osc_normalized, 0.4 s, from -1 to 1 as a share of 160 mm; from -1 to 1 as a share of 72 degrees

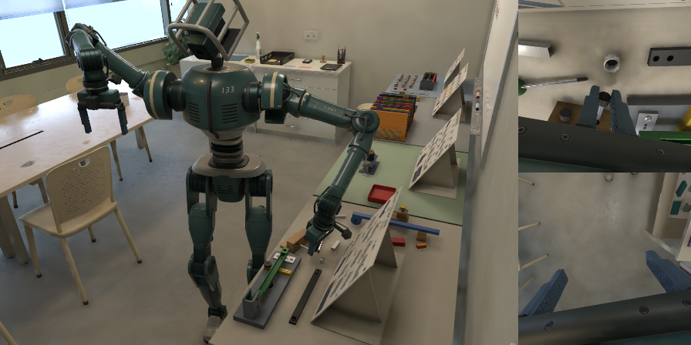R 390 -253 483, 0 0 -100, 0 100 0, 110. L 309 376 35, -13 -23 -97, 86 -51 0, 16. Base. Camera 1439 435 925, -87 -18 -46, -19 98 -3

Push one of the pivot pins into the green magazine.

[0.000, 0.000, 0.000, 0.000, 0.000, 0.000, -1.00, -0.001, 0.040, 0.122, -0.001, -0.013, -0.038, 0.83, 0.000, 0.000, 0.000]
